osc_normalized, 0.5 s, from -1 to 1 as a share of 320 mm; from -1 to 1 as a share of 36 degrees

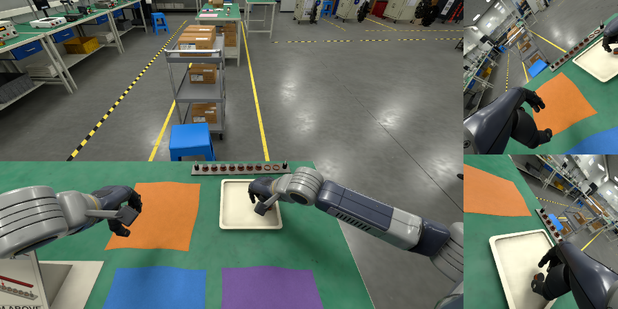R 482 -85 44, 0 1 -100, 82 57 0, 16, tips 14 26 124, 15 69 126, 6 43 74, -10 40 66, -21 39 59. L 357 241 173, 0 0 -100, -100 0 0, 42, tips 15 -18 125, 23 -75 125, 6 -75 125, -10 -40 66, -21 -39 60. Base. Head 0 43. Camera 116 1 611, 73 0 -68, 0 -100 0

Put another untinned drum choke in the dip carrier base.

[0.027, -0.039, -0.010, -0.015, 0.004, -0.042, 0.69, 0.000, 0.000, 0.000, 0.000, 0.000, 0.000, 0.000, 0.000, 0.000, 0.000, 0.000, 0.000, 0.000, 0.000, 0.000, 0.000, 0.000, 0.000, 0.000, 0.000, 0.000, 0.13, 0.000, 0.000, 0.000, 0.000, 0.000, 0.000, 0.000, 0.000, 0.000, 0.000, 0.000, 0.000, 0.000, 0.000, 0.000, 0.000, 0.000, 0.000, 0.000, 0.000]
